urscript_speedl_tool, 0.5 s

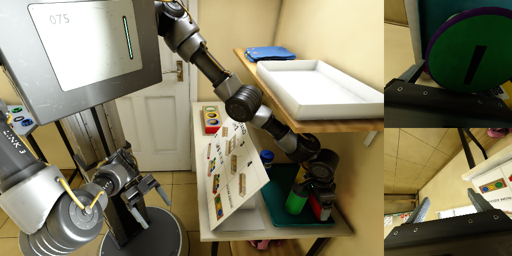R -124 605 376, 60 64 -49, 64 0 77, 91. L 452 658 445, 21 98 0, 3 0 100, 103. Base. Camera 700, -1 57 82, 100 1 0

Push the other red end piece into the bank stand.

speedl(in_tool([0.000, 0.000, 0.000, 0.00, 0.00, 0.00]), a=5) # right
rq_move(44) # right
speedl(in_tool([-0.012, 0.003, -0.026, -0.02, -0.05, 0.00]), a=5) # left
rq_move(25) # left
set_base([0.000, 0.000, 0.000])
